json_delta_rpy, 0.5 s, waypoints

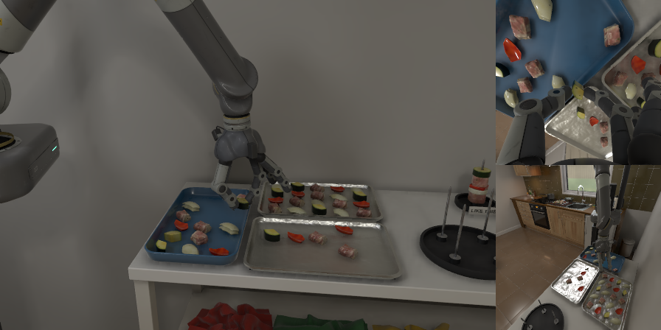R 575 63 74, 5 3 -100, 91 41 5, 19, tips 0 -23 175, 30 113 165, 0 19 178, -30 113 166. Base. Camera 455 -828 491, 14 93 -35, 99 -15 -1

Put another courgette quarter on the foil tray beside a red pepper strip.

{"arm": {"position": {"x": 112.7, "y": -48.6, "z": -11.0}, "rotation": {"roll": 0.1, "pitch": -1.0, "yaw": 5.7}, "grip": 0.10, "thumb": {"thumb_x": 0.0, "thumb_y": 1.3, "thumb_z": -0.1}, "index": {"index_x": 0.0, "index_y": -0.3, "index_z": 0.2}, "middle": {"middle_x": 0.0, "middle_y": -2.3, "middle_z": -0.7}, "ring": {"ring_x": 0.0, "ring_y": 1.0, "ring_z": -0.4}}, "base": {"forward": -0.3, "left": 0.0, "turn_left": 0.0}}
